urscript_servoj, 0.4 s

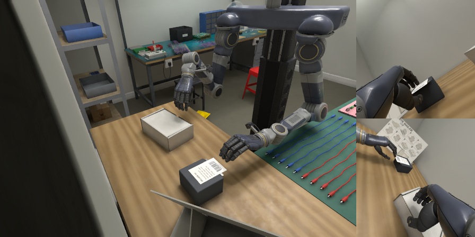R joints 17 18 -15 120 27 -94 -20, 460 -145 139, 16 6 -99, 84 51 17, 43, tips 15 18 124, 21 76 125, 4 76 125, -13 76 122, -27 79 109. L joints 104 14 -109 94 121 -11 -108, 565 171 83, 80 -22 -56, -54 15 -83, 26, tips 15 -26 124, 21 -67 125, 4 -67 126, -13 -67 122, -28 -69 109. Torso joints 540. Base. Camera 1056 512 637, -53 -65 -54, -74 67 -7
servoj([0.3025, 0.3172, -0.2545, 2.0997, 0.4664, -1.6449, -0.3563]) # right
rq_move(140) # right
set_thumb([0.015, 0.018, 0.124]) # right
set_index([0.021, 0.076, 0.125]) # right
set_middle([0.004, 0.076, 0.125]) # right
set_ring([-0.013, 0.076, 0.122]) # right
set_little([-0.027, 0.079, 0.109]) # right
servoj([1.8175, 0.2396, -1.9030, 1.6394, 2.1165, -0.1917, -1.8875]) # left
rq_move(186) # left
set_thumb([0.015, -0.026, 0.124]) # left
set_index([0.021, -0.067, 0.125]) # left
set_middle([0.004, -0.067, 0.126]) # left
set_ring([-0.013, -0.067, 0.122]) # left
set_little([-0.028, -0.069, 0.109]) # left
set_torso([0.540])
set_base([0.000, 0.000, 0.0000])

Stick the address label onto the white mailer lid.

rq_move(139) # right
set_index([0.020, 0.075, 0.125]) # right
servoj([1.3264, 0.1848, -1.3849, 1.5182, 2.0846, -0.2259, -1.9043]) # left
rq_move(243) # left
set_thumb([0.016, -0.045, 0.120]) # left
set_index([0.021, -0.058, 0.123]) # left
set_middle([0.004, -0.062, 0.124]) # left
set_ring([-0.013, -0.066, 0.122]) # left
set_little([-0.027, -0.067, 0.109]) # left
set_base([0.000, 0.000, 0.0001])
